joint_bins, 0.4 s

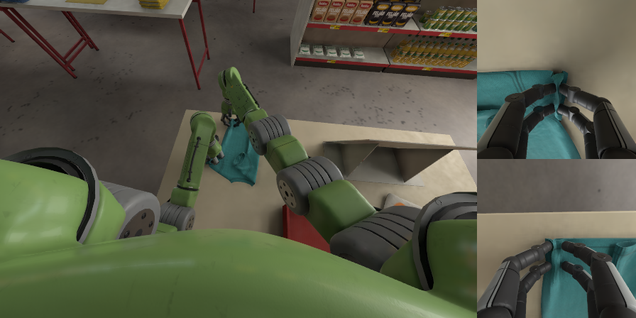R joints -29 56 8 23 147 105 -94, 614 101 16, 0 0 -100, 0 -100 0, 14, tips 19 -14 147, 18 16 146, -18 15 146, -18 -17 147. L joints -7 -36 68 79 56 -143 -59, 399 160 13, 0 0 -100, 53 85 0, 1, tips 18 10 143, 18 -7 142, -18 -8 143, -18 8 143. Torso joints 667. Base. Camera 93 8 692, 42 5 -91, 11 -99 0

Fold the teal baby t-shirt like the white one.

130 124 132 130 127 130 125 1 128 133 128 128 124 128 128 124 128 128 133 128 126 128 128 128 127 129 130 0 128 127 128 128 129 128 128 129 128 128 127 128 128 128 128 128
